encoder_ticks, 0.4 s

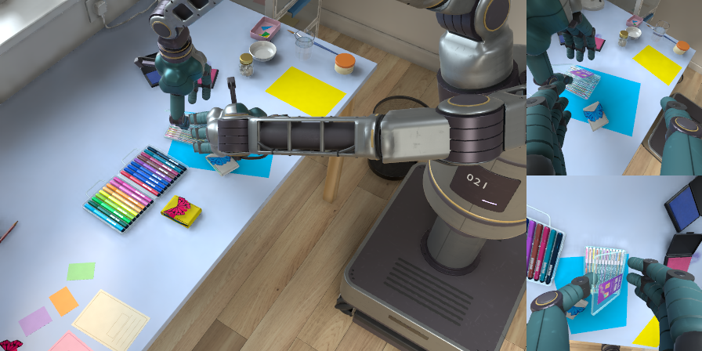R joints 21 45 -55 93 29 41 77, 361 -806 811, -12 -5 -99, -91 -40 13, 62, tips 0 -51 231, 37 40 234, 0 40 234, -37 61 235. L joints -29 92 42 52 -16 63 7, 390 -605 883, -58 -41 -70, -65 76 9, 202, tips 0 119 232, 37 -117 235, 0 -117 234, -37 -116 235. Torso joints 74. Camera 1216 8 2005, -51 -33 -79, -56 83 1
2293,2564,1425,3107,2379,2519,2926,62,0,-51,231,37,40,234,0,40,234,-37,61,235,1721,3098,2527,2645,1864,2764,2126,202,0,119,232,37,-117,235,0,-117,234,-37,-116,235,74

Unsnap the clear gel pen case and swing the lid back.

2343,2519,1450,3119,2393,2522,2864,47,0,-39,232,37,36,235,0,35,235,-37,48,235,1765,3055,2544,2619,1856,2859,2112,202,0,120,232,37,-117,234,0,-117,234,-37,-117,235,74
